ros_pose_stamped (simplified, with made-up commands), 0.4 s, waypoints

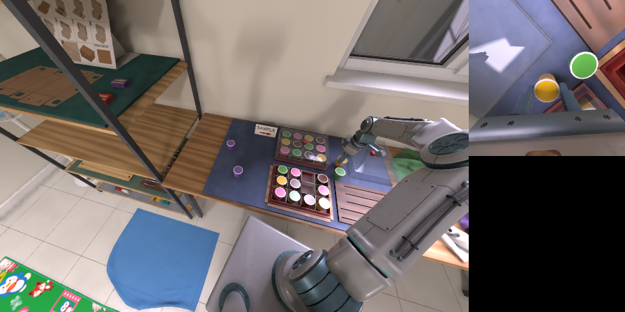R 659 -79 73, 0 0 -100, -89 45 0, 45. Base. Camera -11 185 724, 52 29 -81, 48 -88 0
pose: {position: {x: 0.6591, y: -0.0791, z: 0.0732}, orientation: {x: -0.525, y: 0.851, z: -0.001, w: 0.000}}
gripper: {position: 0.0448}
base: {forward: 0.0000, left: 0.0000, turn_left: 0.000}

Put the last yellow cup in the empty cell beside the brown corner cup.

pose: {position: {x: 0.6467, y: -0.0697, z: 0.1346}, orientation: {x: -0.525, y: 0.851, z: -0.002, w: 0.000}}
gripper: {position: 0.0429}
